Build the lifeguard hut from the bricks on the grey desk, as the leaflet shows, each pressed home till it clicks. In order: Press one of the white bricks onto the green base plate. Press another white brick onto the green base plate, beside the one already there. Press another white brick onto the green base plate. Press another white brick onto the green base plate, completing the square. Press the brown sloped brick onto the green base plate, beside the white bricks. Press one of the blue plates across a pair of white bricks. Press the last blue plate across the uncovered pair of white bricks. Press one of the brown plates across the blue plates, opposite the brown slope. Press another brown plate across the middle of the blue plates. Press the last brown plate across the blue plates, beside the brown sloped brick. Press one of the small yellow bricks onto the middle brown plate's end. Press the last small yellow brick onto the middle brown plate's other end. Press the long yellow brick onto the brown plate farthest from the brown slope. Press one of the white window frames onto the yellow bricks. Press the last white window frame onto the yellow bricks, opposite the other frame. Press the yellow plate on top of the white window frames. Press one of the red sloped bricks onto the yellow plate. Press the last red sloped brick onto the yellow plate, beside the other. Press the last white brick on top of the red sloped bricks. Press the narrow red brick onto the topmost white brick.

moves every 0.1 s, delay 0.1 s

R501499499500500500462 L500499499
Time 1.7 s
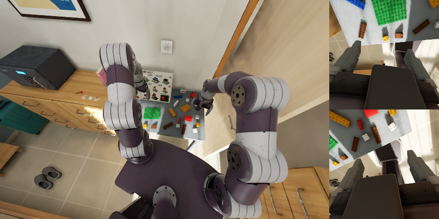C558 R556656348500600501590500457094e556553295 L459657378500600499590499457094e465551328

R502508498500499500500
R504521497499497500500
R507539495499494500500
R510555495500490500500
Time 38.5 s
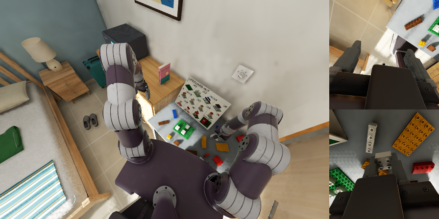C558 R601715324501600500564499423031e592592303 L459656378500600499590499457094e465551328

R437498537501493501500
R438500538501494501500
R438502537500494501500
R437504537500494501500
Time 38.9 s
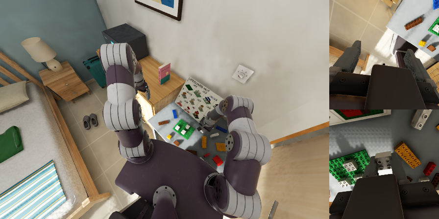C558 R575714340501600500571499429031e572593313 L459656378500600499590499457094e465551328

R438506537501495501500
R441511535501495501500
R445515533501496501500
R456520526501497501500
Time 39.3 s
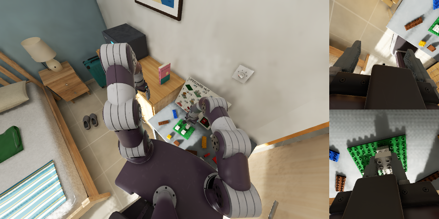C558 R550718355501600499576498435030e553601317 L459656378500600499590499457094e465551328

R469522518501498501500
R483520509
R493515503501499501500
R498508500
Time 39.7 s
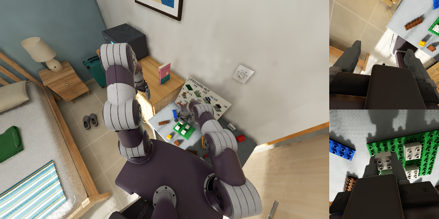C558 R539726362501600499577499436030e545615318 L459656378500600499590499457094e465551328

hold
hold
hold
R501501499500500501500
R502502499
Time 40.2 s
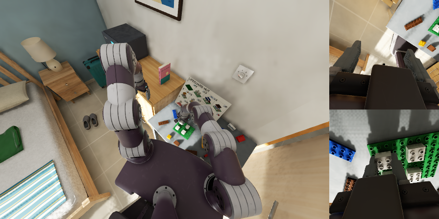C558 R539728362500600500578500437030e544617318 L459656378500600499590499457094e465551328

R501502499
R501501499
hold
R500500499
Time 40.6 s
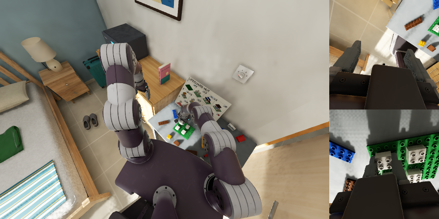C558 R539729362499600500578500437030e545618318 L459656378500600499590499457094e465551328

R500501499
hold
R501501499
hold
hold
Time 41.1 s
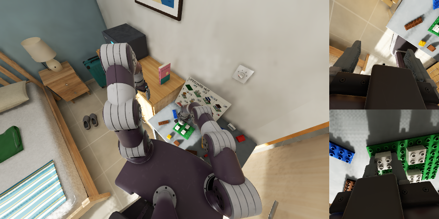C558 R539729362499600500578500437030e545619318 L459656378500600499590499457094e465551328

R501503499
R501505499
R501507499
R501508499
hold
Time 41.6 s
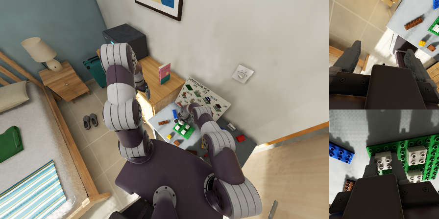C558 R539730363499600500578500437031e545620319 L459656378500600499590499457094e465551329

hold
R501503499
R501500499500500500511
hold
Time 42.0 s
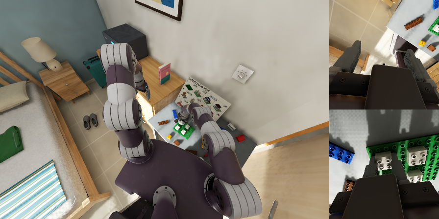C558 R539730363499600500578501437030e545620319 L459656379500600499590499457094e465551329

R500499499
R500498498
hold
hold
